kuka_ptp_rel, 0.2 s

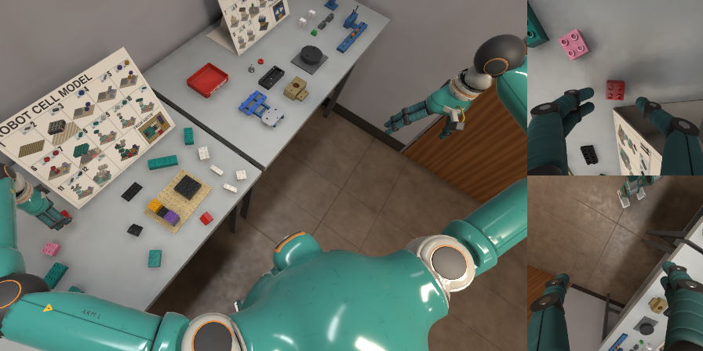R joints 104 102 -59 110 119 -112 -27, 333 -383 344, 1 0 -100, 40 92 0, 126, tips 0 -75 146, 12 74 147, -12 74 147. L joints 77 80 -80 55 -75 77 16, 494 588 56, 0 0 -100, 90 44 0, 58, tips 0 38 146, 12 -37 146, -12 -37 146. Torso joints 474. Base. Camera 96 189 875, 38 -24 -89, -32 -94 12

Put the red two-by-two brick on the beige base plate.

L: PTP_REL {A1 -1.96, A2 -1.15, A3 0.02, A4 -0.93, A5 0.24, A6 -1.98, A7 -1.00}
L: GRIP(48.7)
L: SET_thumb({thumb_x 0.0, thumb_y -5.2, thumb_z 0.0})
L: SET_index({index_x 0.0, index_y 5.4, index_z 0.0})
L: SET_middle({middle_x 0.0, middle_y 5.4, middle_z 0.0})
